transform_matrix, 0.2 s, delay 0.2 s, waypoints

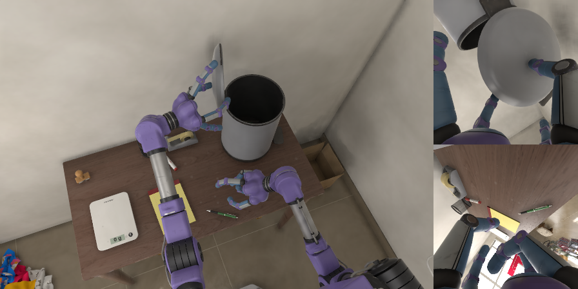R 554 -125 152, 42 53 -74, -79 61 -2, 45, tips 0 -32 179, -26 0 114, 0 32 179, -73 0 179. L 773 -179 496, 8 -99 -7, 96 9 -26, 85, tips 0 78 179, 140 0 161, 0 -27 182, -140 0 161. Camera 197 173 1434, 40 -24 -89, -48 -88 2
right matrix: -0.440 -0.793 0.422 0.554 -0.594 0.609 0.525 -0.125 -0.673 -0.019 -0.739 0.152; gripper: 0.045; thumb: 0.000 -0.032 0.179; index: -0.026 0.000 0.114; middle: 0.000 0.032 0.179; ring: -0.073 0.000 0.179
left matrix: -0.262 0.962 0.078 0.773 0.050 0.094 -0.994 -0.179 -0.964 -0.256 -0.072 0.496; gripper: 0.085; thumb: 0.000 0.078 0.179; index: 0.140 0.000 0.161; middle: 0.000 -0.027 0.182; ring: -0.140 0.000 0.161

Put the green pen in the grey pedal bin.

right matrix: -0.390 -0.844 0.369 0.526 -0.612 0.537 0.581 -0.092 -0.688 0.001 -0.726 0.074; index: -0.026 0.000 0.113; ring: -0.074 0.000 0.179
left matrix: -0.259 0.964 0.063 0.771 0.056 0.080 -0.995 -0.179 -0.964 -0.254 -0.075 0.496; gripper: 0.070; thumb: 0.000 0.074 0.179; middle: 0.000 -0.021 0.179; ring: -0.140 0.000 0.160
